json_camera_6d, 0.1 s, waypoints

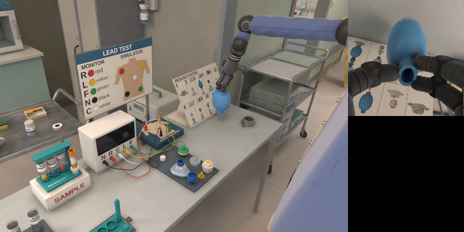R 268 -151 1496, -22 78 59, -52 42 -74, 14, tips 0 -19 158, 15 19 160, -15 17 159. Base. Camera 862, 2 -86 -50
{"arm": {"position": [0.268, -0.151, 1.496], "rotation": [0.825, 0.469, -0.316, -0.522, 0.419, -0.743], "gripper": 0.014, "thumb": [0.000, -0.019, 0.158], "index": [0.015, 0.019, 0.160], "middle": [-0.015, 0.017, 0.159]}, "base": [0.000, 0.000, 0.000]}

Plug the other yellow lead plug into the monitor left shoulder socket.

{"arm": {"position": [0.223, -0.124, 1.450], "rotation": [0.835, 0.460, -0.301, -0.505, 0.426, -0.751], "gripper": 0.001, "thumb": [0.000, -0.006, 0.151], "index": [0.015, 0.004, 0.152], "middle": [-0.015, 0.007, 0.154]}, "base": [0.000, 0.000, 0.000]}
